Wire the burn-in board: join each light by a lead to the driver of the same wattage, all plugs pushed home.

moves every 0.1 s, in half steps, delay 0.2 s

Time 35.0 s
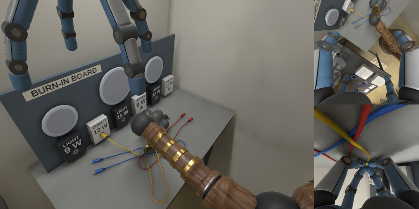C537 R506648405523567571447447567006t500485676i516505676m501510673r491498673e566601284 L475528319500600500573500568196t500610679i610500679m500390679r390500679e475493222

Rt500503498i493495496m499498499r501501499
Rt500504498i490495495m500495498r505501498
Rt500506497i488495494m500493497r506501497
Rt500507497i487495493m500492496r508501496
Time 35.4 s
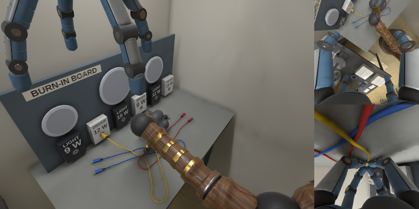C537 R506648405523567571447447567007t500485676i516505676m500511674r489499674e566601284 L475528319500600500573500568196t500610679i610500679m500390679r390500679e475493222

Rt500508495i485495491m500491494r509501494
hold
Rt500509495i484495491m500490494r509501494
hold
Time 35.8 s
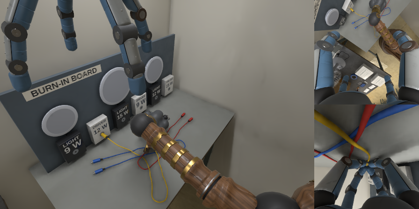C537 R506648405523567571447447567005t500486675i515505676m501510673r491498673e566601284 L475528319500600500573500568196t500610679i610500679m500390679r390500679e475494222

hold
hold
R502494501
R503486502i483494490m499490494r510502494e492486504
R505472507t500507496i486494492m499493496r507502496
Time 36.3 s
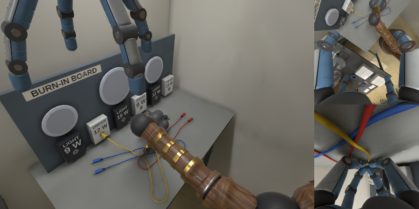C537 R506648405523567571447447567004t500486676i515506676m501509673r491498673e566601284 L475528319500600500573500568196t500610679i610500679m500390679r390500679e475494222

R507462508t500503499i493494497m499499500r501502500
R508456512500496500500t500502500i495494498m500501501r499502501
R509456517500488500500t500502499
R510464523500480500500t500504498i493495497m500499500r502502500
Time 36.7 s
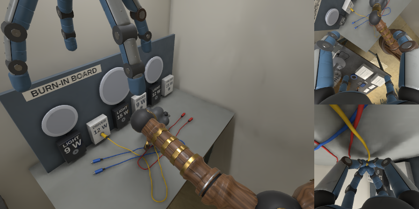C537 R506642406522567571447447566006t500484677i516505677m500510674r489498674e565597283 L475528319500600500573500568196t500610679i610500679m500390679r390500679e475493222

R513470528500474500500e501494483
R516476531500468500500
R515478532500464500500
R517480534502462501500t500506497i490496495m500495497r504501497
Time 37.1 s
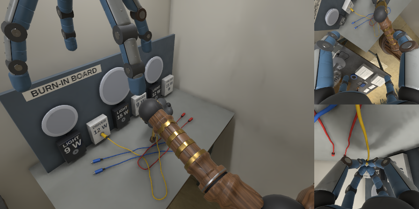C537 R508634412510567573437448557008t500484677i516504677m500511675r489499675e565596278 L475528319500600500573500568196t500610679i610500679m500390679r390500679e475494222

R518480535502462501500t500508496i488496494m500493496r506501496
R518480535502462501500t500509495i486496492m500491495r508501495
R517482537500462500500t500510494i484496491m499490494r510501494
R517486537500462500500t500511494i482495490m499488493r511502493
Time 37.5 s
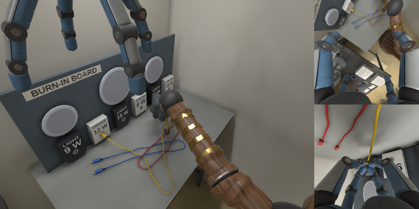C537 R510630420489567573423448536007t500484677i515504677m501510675r490499674e566596277 L475528319500600500573500568196t500610679i610500679m500390679r390500679e475494222

R517488537500462500500t500512493i482495489m499488492r512502493e497514536
R517492537502462501500i482495489e498518544
R517494537502462501500
R517496537500462500500
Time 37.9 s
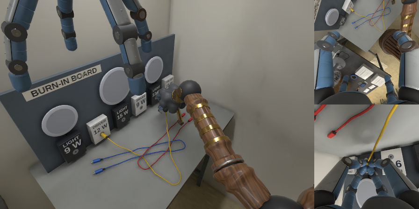C537 R512628427469567567416448513004t500485677i515505677m500509674r491498674e566599284 L475528319500600500573500568196t500610679i610500679m500390679r390500679e475493222

R517498537499460502500
R517500537499460502500
R515500535499462502500e498512580
R512498533499464502500e496502576
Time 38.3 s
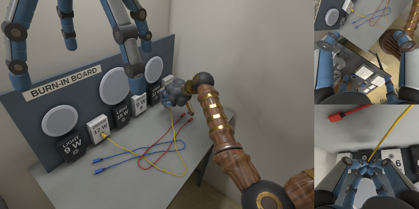C537 R515627435451567556415448488004t500485677i515505677m501509674r491498674e566605298 L475528319500600500573500568196t500610679i610500679m500390679r390500679e475493222

R513498528499470502500
R512500520499478502500
R507500511499486502500
R503500505t500507496i488495493m499494497r505502497
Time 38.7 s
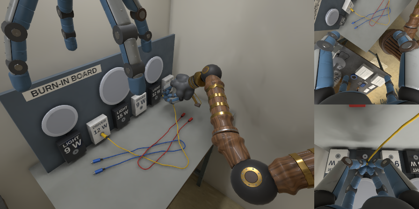C537 R516627441439567543421448469004t500485677i515505677m501509674r491498674e566606312 L475528319500600500573500568196t500610679i610500679m500390679r390500679e475494221

R503498502500498500500t500504499i493495497m499499500r500502500
R503498500
hold
Rt500506497i491495496m500497499r503502499
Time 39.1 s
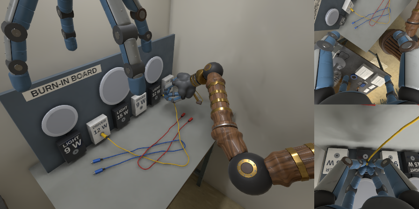C537 R517627442437567540422447465006t500484678i515505678m500510675r490498675e566606314 L475528319500600500573500568196t500610679i610500679m500390679r390500679e475494221

hold
hold
R499504502
R496512505
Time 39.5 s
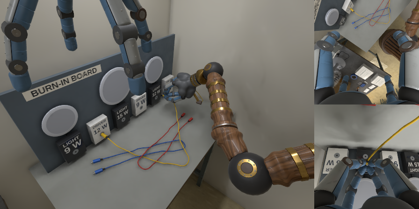C537 R517627442437567540422447465007t500484678i516505678m500510676r489498675e566606314 L475528319500600500573500568196t500610679i610500679m500390679r390500679e475494221

R491520511
R485526516
R482528516e500498516
R483528518t500507496i490495494m500496497r504502497e499498514
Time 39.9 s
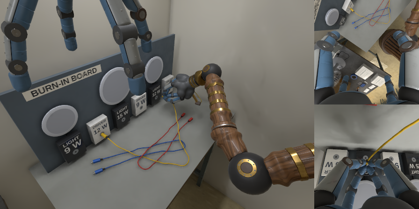C537 R515630444437567539422448465007t500484678i516505678m500510676r489498675e567607316 L475528319500600500573500568196t500610679i610500679m500390679r390500679e475494221

R488520511t500508495i488495493m500493496r507502496
R495512506t500509495i486495492m500491495r509502495
R498504503t500508496i488495494m500494497r506502497
R502500501t500505498i492495496m500497499r502502499
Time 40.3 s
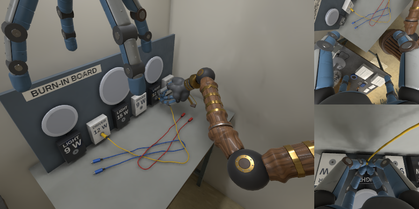C537 R511636447437567539422447465006t500485678i515505678m500510675r490498675e567607318 L475528319500600500573500568196t500610679i610500679m500390679r390500679e475494221

hold
hold
Rt500506497m500497498
hold
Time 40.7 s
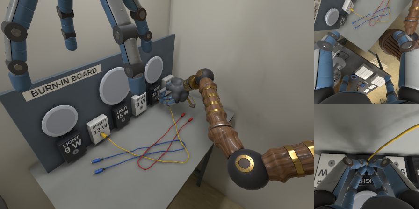C537 R511637448437567539422447465006t500484678i515505678m500510676r490498675e567607318 L475528319500600500573500568196t500610679i610500679m500390679r390500679e475494221

R502498501
hold
R498498503
R496498505
R496498505
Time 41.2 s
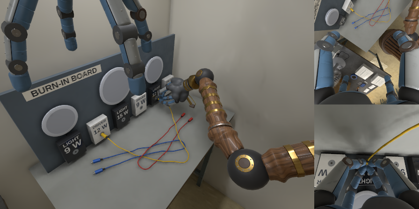C537 R510637448437567540422447465006t500485678i515505678m500510676r490498675e567607318 L475528319500600500573500568196t500610679i610500679m500390679r390500679e475494221

R499498504
R499498504
hold
Rt500507496i489495494m500495497r505502497
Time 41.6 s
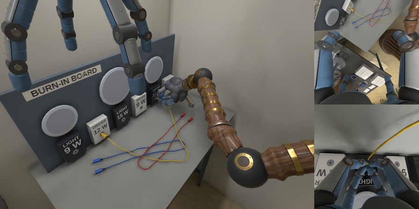C537 R509637449437567539422448465006t500485678i515505678m500510676r490498675e567607319 L475528319500600500573500568196t500610679i610500679m500390679r390500679e475494221

Rt500508495i487495493m500493496r507502496
Rt500510495i485496492m500491495r509502495
Rt500511494i483495490m500489494r511502494
Rt500513493i480495488m499486492r513502492
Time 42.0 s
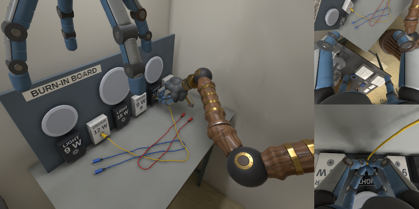C537 R509637449437567539422448465005t500485678i515505678m500510675r490498675e567607320 L475528319500600500573500568196t500610679i610500679m500390679r390500679e475494222

R500498500t500513492i479495487m499486491r514502491
R499498502
hold
R498500503
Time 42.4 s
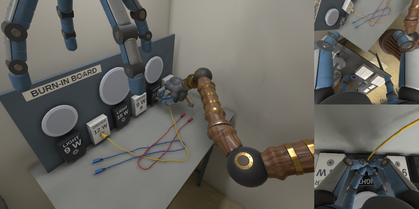C537 R509637449437567539422448465003t500486678i515505678m501509675r491498675e567606320 L475528319500600500573500568196t500610679i610500679m500390679r390500679e475494222

R498500503
hold
hold
hold
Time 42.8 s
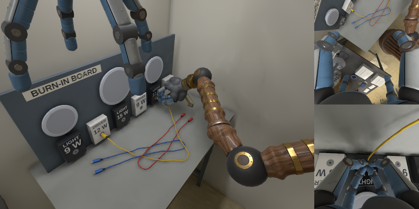C537 R509637449437567539422448465003t500486678i515505678m501509675r491498675e567606320 L475528319500600500573500568196t500610679i610500679m500390679r390500679e475494222

R498498503
R496498505
hold
Ri479496488
Rt500507495i486496491m499493495r507502495
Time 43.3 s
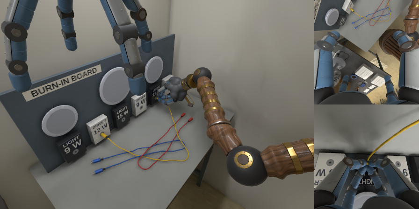C537 R509637450437567539422448465003t500486678i515505678m501509675r491498675e567606320 L475528319500600500573500568196t500610679i610500679m500390679r390500679e475494222

Rt500498499i498496498m499505501r495502501
Rt500491501i507496501m499514504r486502504
Rt500491501i509496501m500514504r486502504
Rt500492502i509496502m500510503
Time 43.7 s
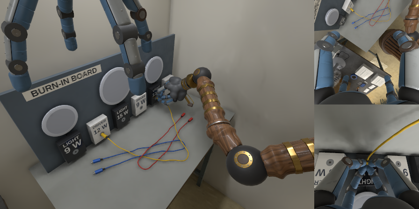C537 R508636450437567539422448465012t500482677i517503678m500514676r486499676e567606321 L475528319500600500573500568196t500610679i610500679m500390679r390500679e475494222

R503498500t500497501i507496501
Rr494500503
Rt500501500i502498500r493501503
Ri499499500r493501503
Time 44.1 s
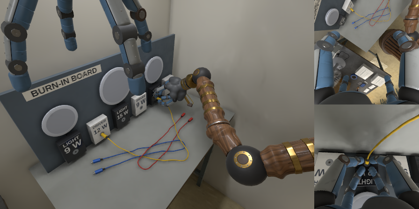C537 R508637450437567539422447465029t500475679i526499679m500523679r480499677e567606320 L475528319500600500573500568196t500610679i610500679m500390679r390500679e475494221

R503498500i498501500r492501504
Ri497501500r491501504
R504498498r491501504
R508498496r491501504
R509498495i498500499r491501503
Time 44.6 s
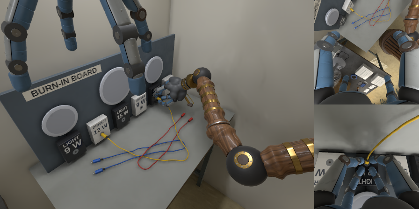C537 R508636450437567540422447465028t500476679i525500679m500524679r479499678e567606320 L475528319500600500573500568196t500610679i610500679m500390679r390500679e475494222

R510504490i499500500e499500494
R512510489r496501501
R510510490r502500499
R507508491r505500498
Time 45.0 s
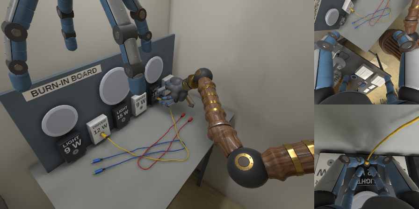C537 R510637448437567540423447465028t500476679i524500679m500524679r470500681e567607318 L475528319500600500573500568196t500610679i610500679m500390679r390500679e475494222

R505504494r506500498
hold
hold
Rt500505500i494500500m500495500r506500500
